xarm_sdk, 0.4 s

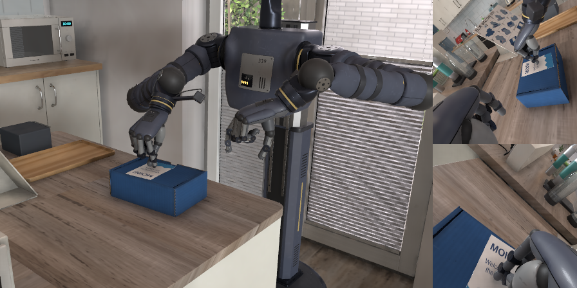R 595 21 959, 0 0 -100, 99 15 0, 0, tips 10 50 120, 21 43 123, 6 44 67, -10 42 60, -21 41 54. L 550 280 1045, 10 -14 -98, -61 77 -18, 39, tips 15 -9 124, 15 -84 125, 7 -44 74, -10 -40 66, -21 -39 60. Base. Camera 1328 833 1379, -73 -60 -32, -64 77 2
right.set_servo_cartesian([594.8, 21.5, 958.9, 180.0, 0.2, 98.4])
right.set_gripper_position(0)
right.move_thumb(10.0, 50.0, 120.1)
right.move_index(20.7, 43.3, 123.1)
right.move_middle(6.1, 43.9, 67.3)
right.move_ring(-9.8, 41.6, 59.8)
right.move_little(-21.5, 40.6, 54.2)
left.set_servo_cartesian([549.9, 279.9, 1044.7, -169.7, -0.5, -141.6])
left.set_gripper_position(347)
left.move_thumb(14.8, -9.5, 124.2)
left.move_index(15.0, -83.8, 125.4)
left.move_middle(6.5, -43.6, 73.9)
left.move_ring(-9.6, -40.1, 65.7)
left.move_little(-21.1, -38.8, 59.8)
base.move(0.0, 0.0, 0.0)

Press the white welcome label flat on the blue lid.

right.set_servo_cartesian([590.1, 20.6, 947.1, 180.1, 0.3, 98.4])
right.move_thumb(14.3, 50.9, 121.0)
right.move_index(19.7, 42.3, 122.1)
right.move_middle(6.1, 43.9, 66.7)
right.move_ring(-9.9, 42.3, 59.3)
right.move_little(-21.2, 40.8, 53.2)
left.set_servo_cartesian([549.4, 279.6, 1045.0, -169.7, -0.4, -141.5])
left.set_gripper_position(350)
left.move_thumb(14.9, -9.2, 124.2)
left.move_index(15.0, -84.0, 125.4)
left.move_middle(6.5, -43.6, 73.6)
left.move_ring(-9.6, -40.1, 65.3)
left.move_little(-20.9, -38.8, 59.8)
